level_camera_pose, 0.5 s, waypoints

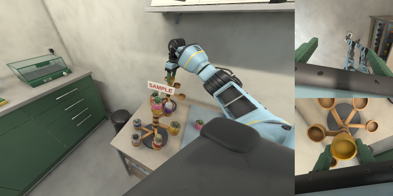R 162 336 606, 0 100 0, -67 0 -74, 52. L -472 170 -78, 0 100 0, 68 0 73, 110. Base. Head -32 40. Camera 590, 0 64 77, 100 0 0
R541584401500600500433500426052 L382543231500600500568500573110 B500500500 E500500

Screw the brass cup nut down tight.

R541584401500600500433500426063
